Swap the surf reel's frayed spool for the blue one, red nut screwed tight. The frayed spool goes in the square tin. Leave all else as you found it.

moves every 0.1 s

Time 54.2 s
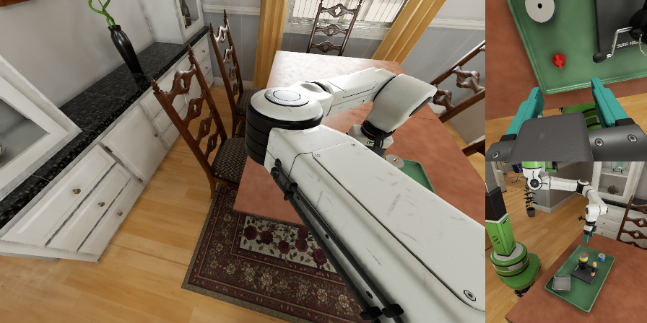C555 R588606329500600500597500475070e514537294

R541471502e532484515
R547480502
R551489502
R552496501
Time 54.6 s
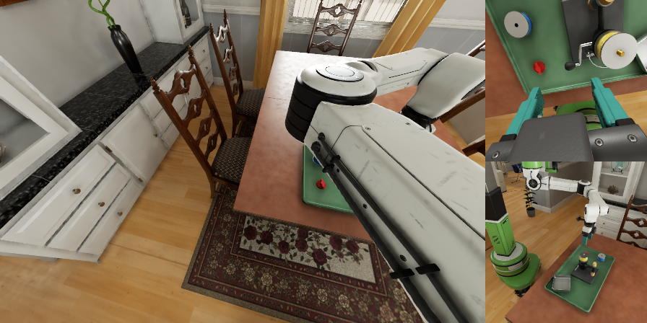C555 R610597329500600499597500475070e531532300

R552500502e550499509
R549501501e547498506
R539501501
R527501501
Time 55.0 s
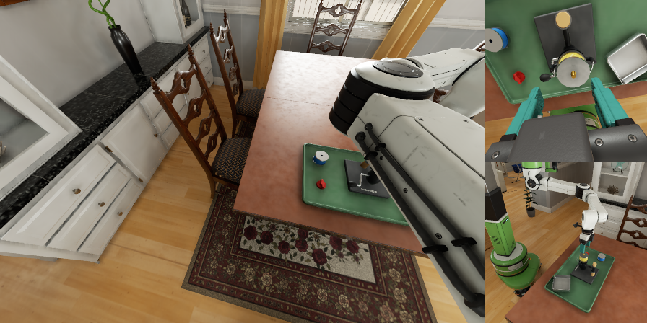C555 R628597330500600499597500475070e550532303

R514500501
hold
hold
R499502500
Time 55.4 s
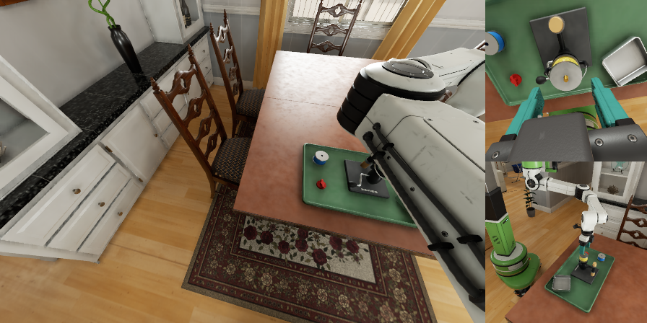C555 R631597330500600500597500475070e553532303

R500511500
R500522500501500500500
R500528500
R499528500
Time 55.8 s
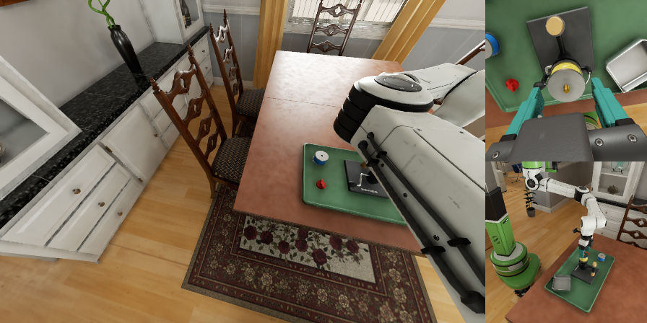C555 R631606330500600500597500474070e554537302

R500525500e502511498
R500520500e501508498
R500512500e501505499
hold
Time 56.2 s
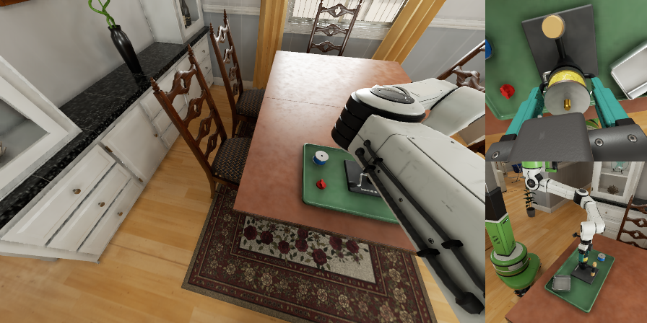C555 R631614330500600500597500475070e554541301

hold
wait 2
R500499499500500500476
hold
hold
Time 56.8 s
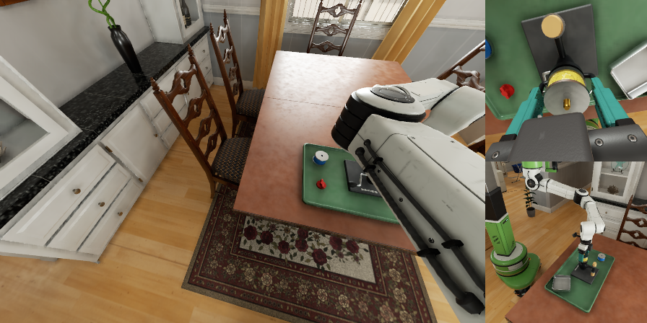C555 R631614330500600500597500474070e554541302

R500500500
hold
hold
R500498500
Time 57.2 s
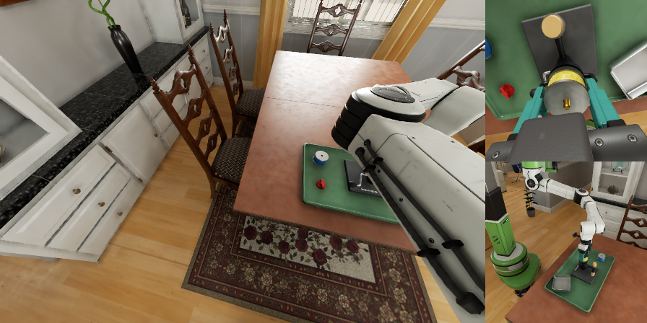C555 R631614330500600500597500475057e554541302

R500488500
R500475500
R500466500
R501464499e499479503
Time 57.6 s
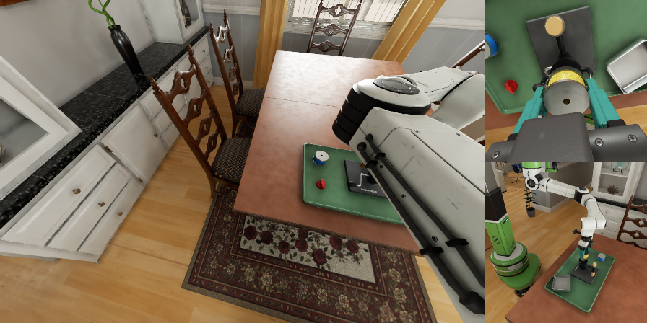C555 R631605330500600501597500475057e553537302

R506465496
R513470491
R526483482
R538494475
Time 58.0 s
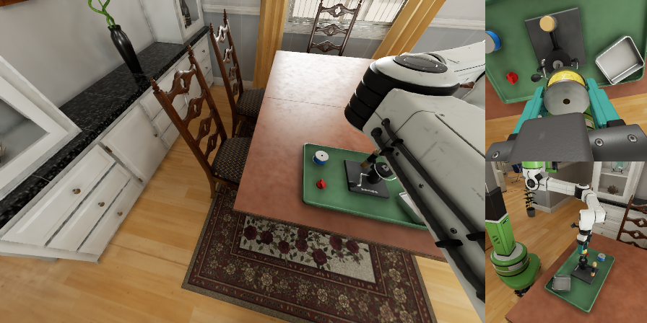C555 R636593326500600500597500475057e557531303

R544500471e536500496
R544501470e538500494
R543506470e540501493
R542513472e539505491
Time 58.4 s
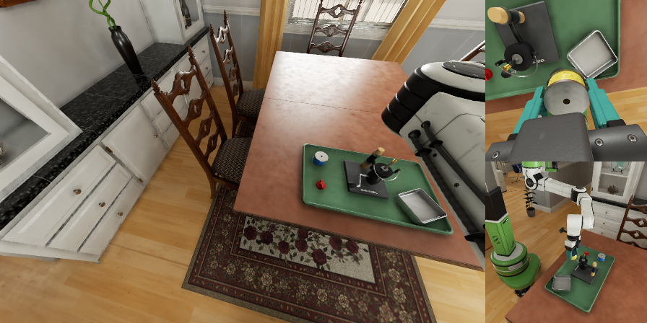C555 R655595314500600500597501475057e574531300

R537523476
R531532480500500499500
R521544486
R512549491
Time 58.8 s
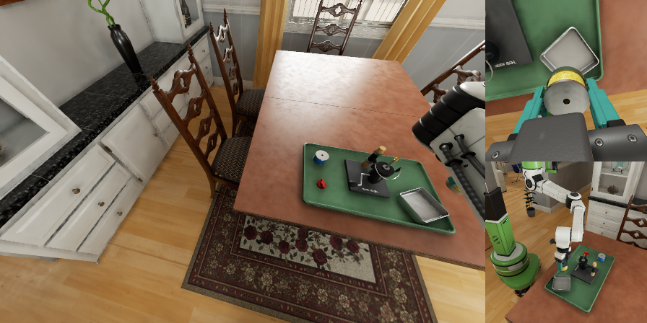C555 R668607306500600500597500475057e587538296

R505550496e509525490
R501549499e507522491
R500539500
R499528500
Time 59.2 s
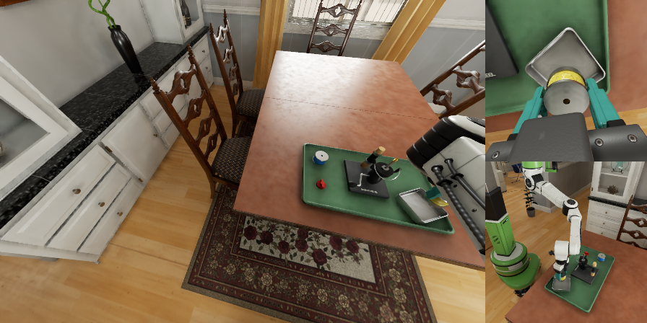C555 R669626304500600500597500475057e590549292

R500513500
R500504500
hold
hold
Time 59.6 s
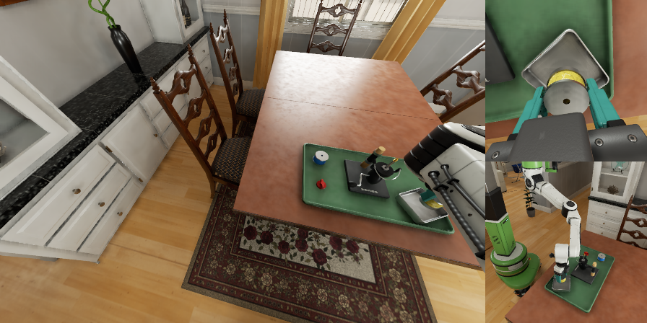C555 R669632305500600500597500474057e591551291

R500510500
R500521500
R500524499
R500519500
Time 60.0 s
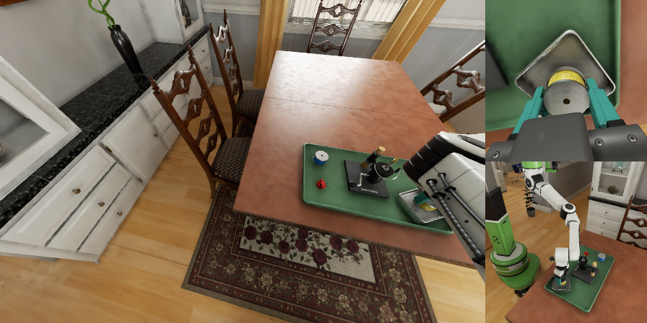C555 R669639305500600500597500475057e592555289

R500515500
R500511500
R500506499
hold
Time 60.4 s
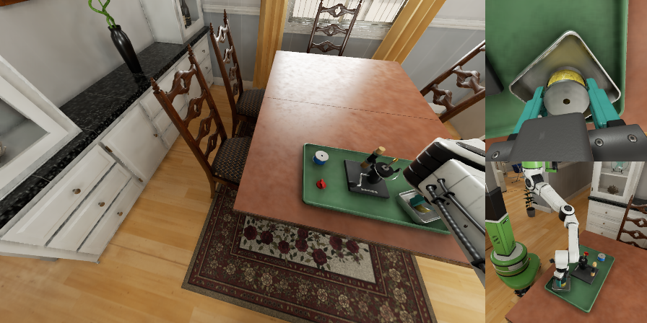C555 R669643305500600500597500474057e593557287

hold
R500499500
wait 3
R500500500500500500510
hold
hold
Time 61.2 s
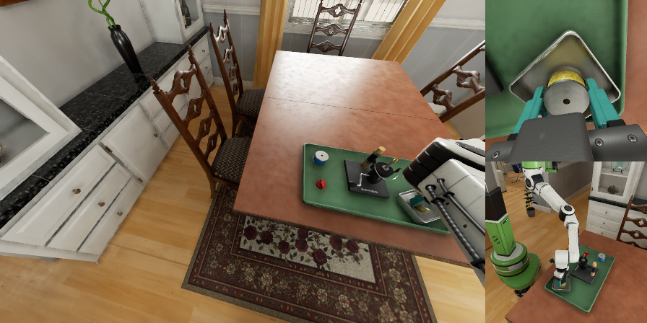C555 R669643305500600500597500474057e593557287

hold
hold
hold
R500495500
R500482500
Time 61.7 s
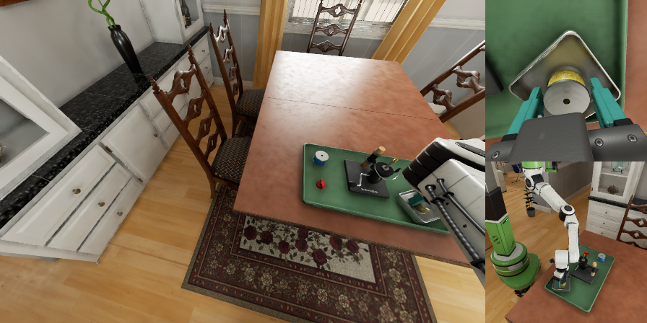C555 R669643304500600500597500474067e593557287

R500467500
R500455500
R499448501e492472513
R497445501e491469513
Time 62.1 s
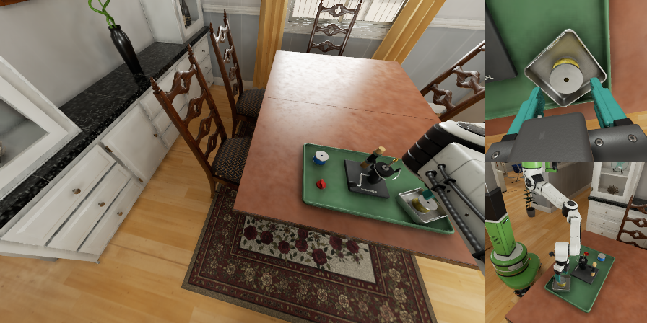C555 R669628305500600500597500474067e589548292

R492446504e488470513
R485450509
R476456516
R467467522
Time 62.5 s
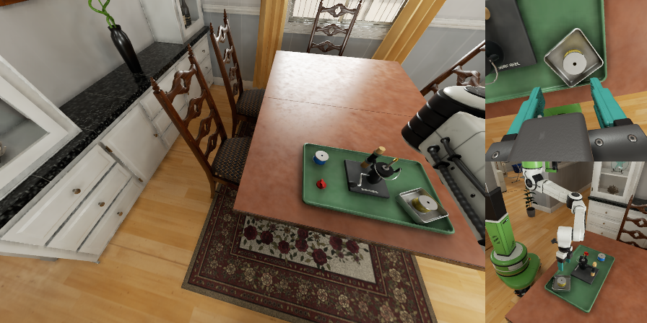C555 R663604309500600501597500474067e581537298

R460478526
R456488528e461491510
R454495529
R453499530
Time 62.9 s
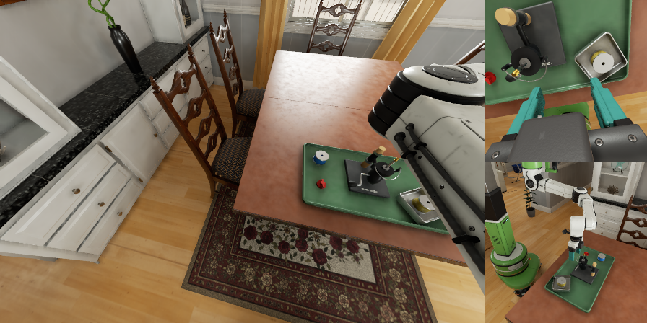C555 R648598319500600500597500474067e565533302

R454500530
R454500530
R454500530e467498500
R454500530e469496499
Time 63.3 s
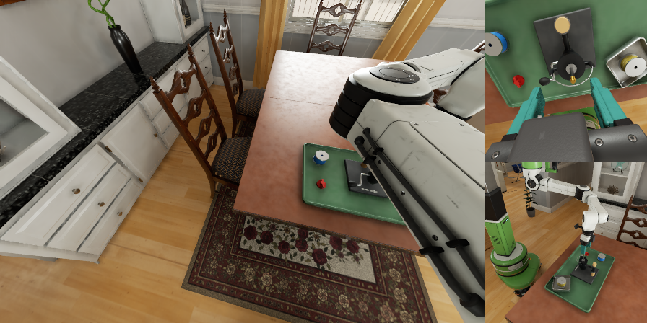C555 R626598333500600500597500474067e549534302

R454500530e471498498
R454500530e472499497
R454503529e474501496
R455509529e478502496
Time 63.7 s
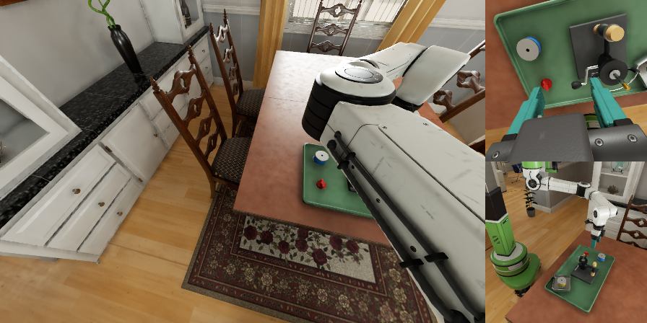C555 R606599346500600500597500474067e537534301

R458518527
R464529523
R473539518
R482548511
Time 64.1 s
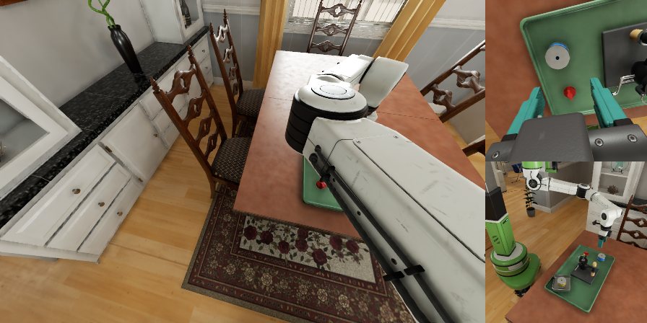C555 R592608355500600500597500474067e532540299

R491547506
R497538502
R500525500e506510499
R499512500
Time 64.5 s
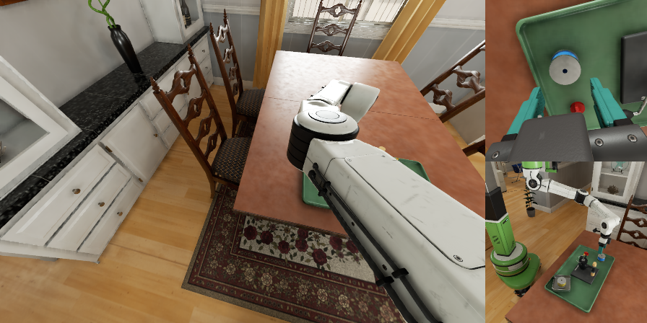C555 R589626357500600500597500474067e534548298

hold
hold
hold
hold
R502510503500500500507
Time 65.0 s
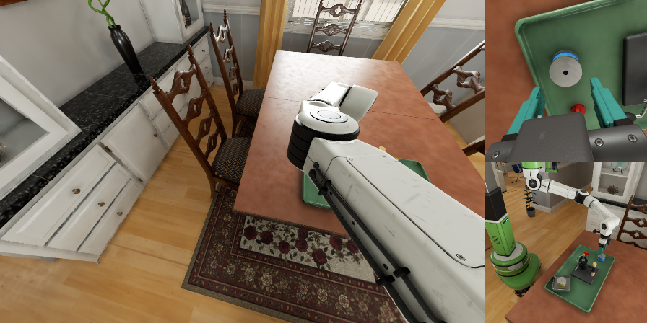C555 R588627357500600500597500474067e534548298

R503522506
R503529505
R501528503
R500525501
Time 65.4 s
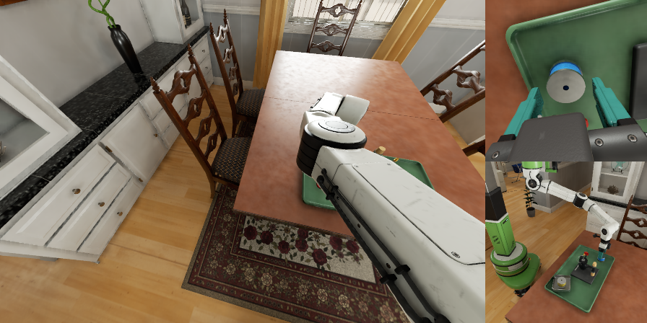C555 R589638359500600500597500474074e541554297

R500521500
R500512500
hold
hold
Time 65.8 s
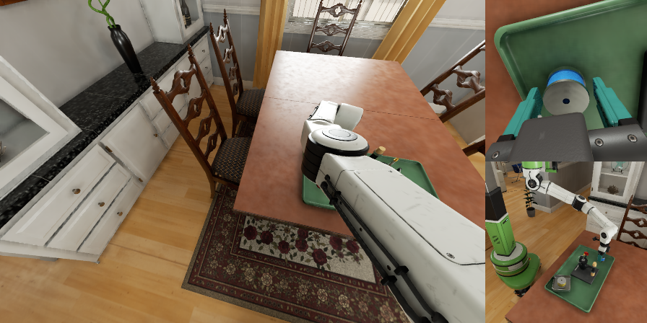C555 R589644359500600500597500474074e543557296

hold
hold
R500499500500500500472
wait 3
R500500499
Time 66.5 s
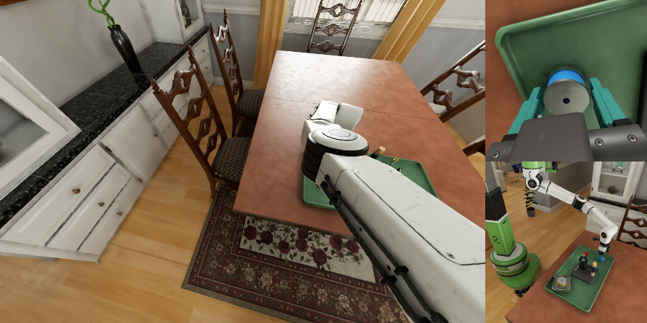C555 R589643359500600500597500474062e543557296

hold
hold
R500500500
R500498500
R500485500
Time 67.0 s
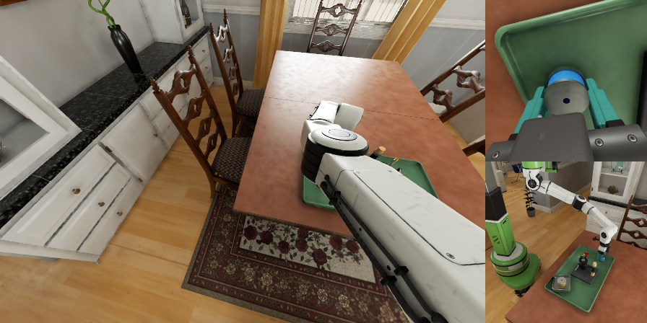C555 R589643359500600500597500474055e543557296

R500469500e489482506
R500455500e485474507
R501447500e486471507
R501443499
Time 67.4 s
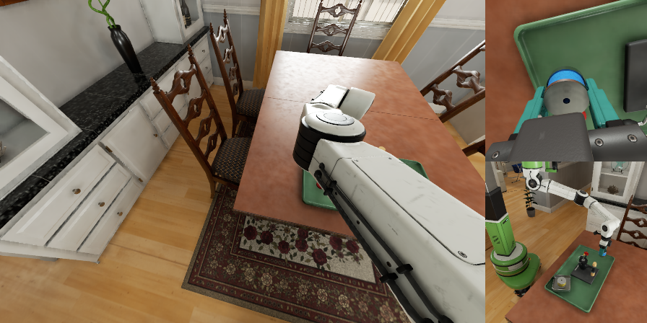C555 R589627359500600500597500474055e537548298

R504443497
R509445493
R517448489e501472506
R525456483499500501500e506473505
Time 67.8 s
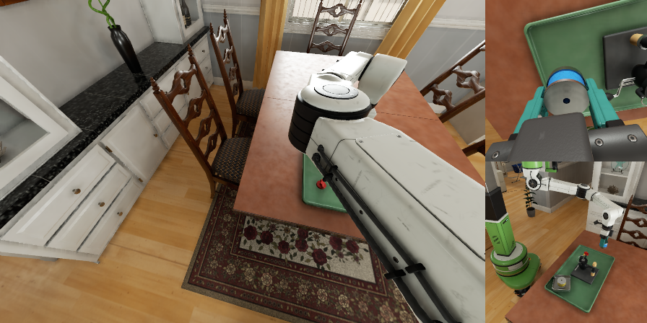C555 R593604357500600500597500474055e533537300

R534464477
R540476472
R544484469
R546493468
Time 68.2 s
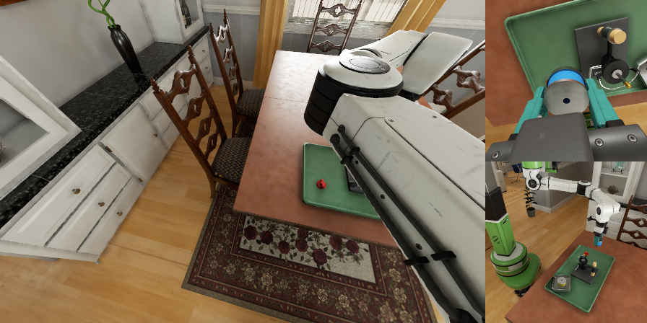C555 R609593346499600500597501474055e539530302

R546498468
R543502470e527501502
R537504474e524500501
R526508481
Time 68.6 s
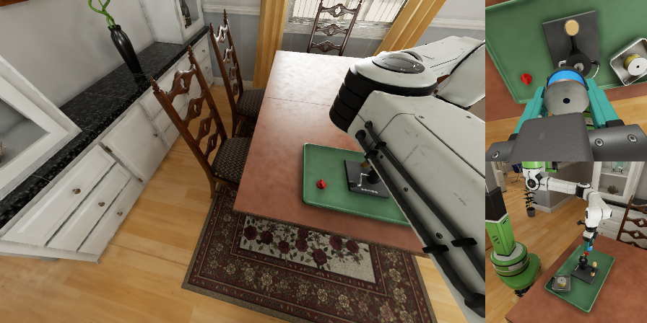C555 R627593333499600500597501474055e551531303

R516512488
R507509495
hold
hold
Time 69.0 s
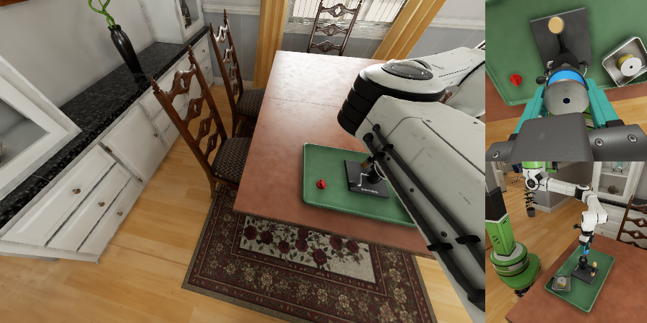C555 R631597330499600500597500474055e554533303

hold
R500503499
R499508499
R499511500
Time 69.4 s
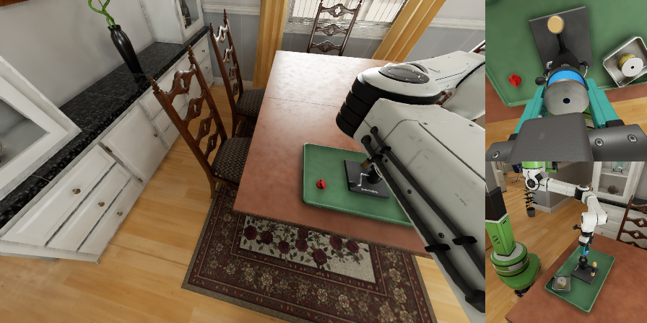C555 R631599330499600499597500474055e554534303

R500511500
R500515500
R500521500
R500523500
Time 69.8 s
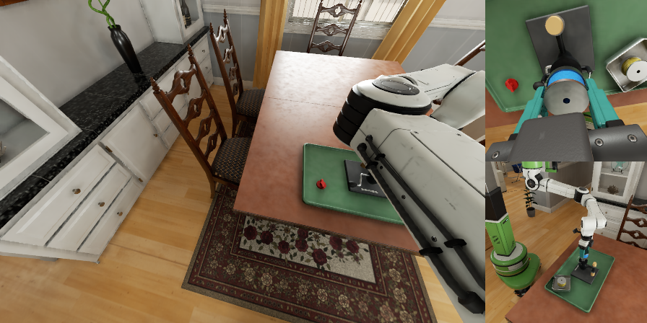C555 R631607330499600499597500474055e554538302

R500521500e500508498
R500516499501500499500
R500511500
hold
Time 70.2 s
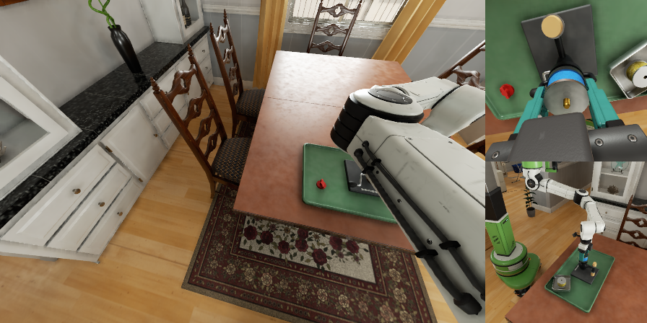C555 R631613330500600500597500474055e554541301

R500501500
hold
hold
R500501499500500500513
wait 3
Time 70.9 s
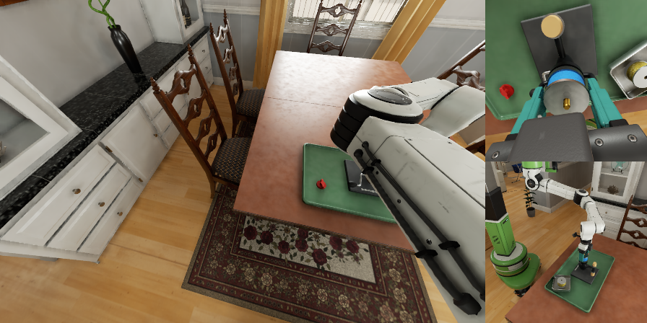C555 R631614330500600500597500474065e554542301

hold
R500499500
R500492500
R500480500
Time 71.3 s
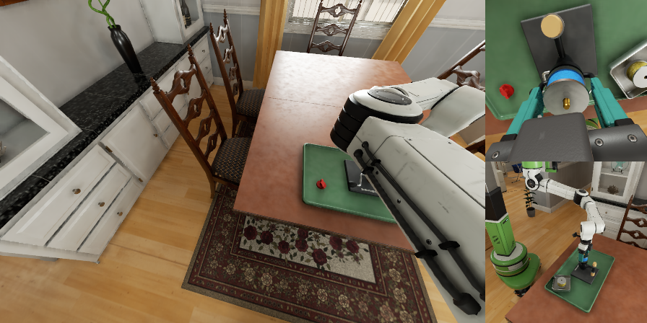C555 R631613330500600500597500474068e554541301

R495469500
R487462499e484479503
R474469498e474481502
R461484497e461490498
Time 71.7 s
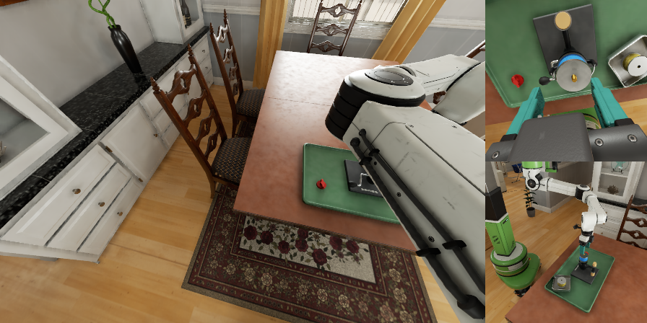C555 R625599330500600501597500474068e547534302

R451497496e453500494
R448502496e451501491
R449505496e454501489
R450509496
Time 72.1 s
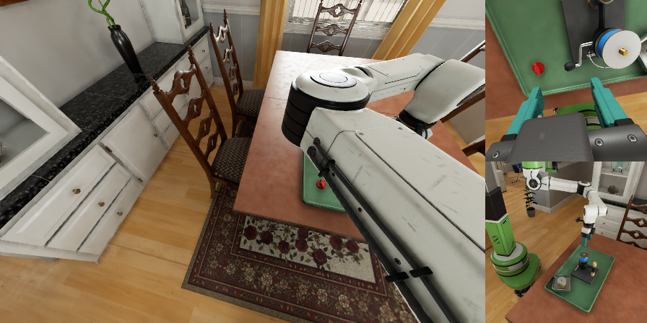C555 R604599328501600501597500474068e527534299

R453517496
R458527496
R467536497e476517486
R477543498e486520489
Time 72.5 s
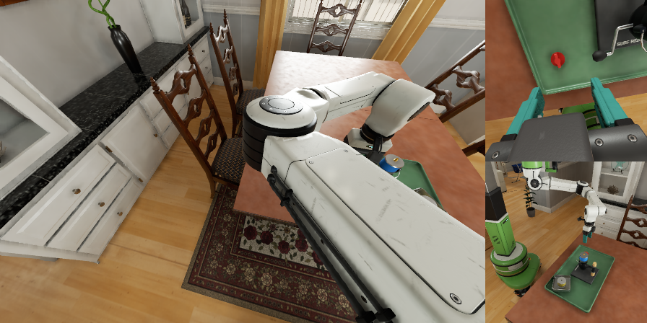C555 R587610327501600500597500474068e512540292

R486548499e495524492
R493549499e502526494
R498543499
R500533499
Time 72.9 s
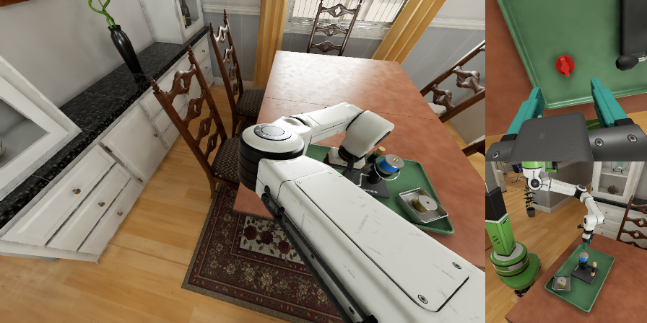C555 R583630326500600500597500474068e512550289

R500520500
R500508500
hold
hold
hold
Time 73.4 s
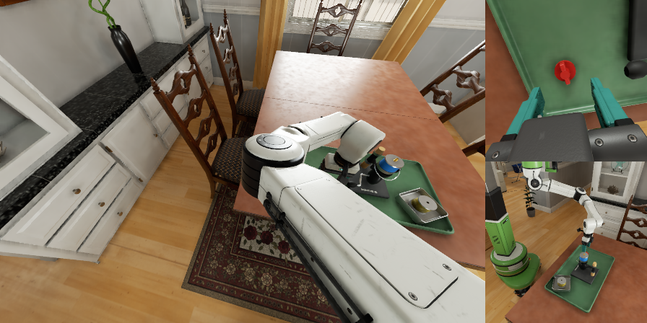C555 R583635326500600500597500474068e513554289

hold
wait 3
R501508503500500501482
R502518506
R502523505
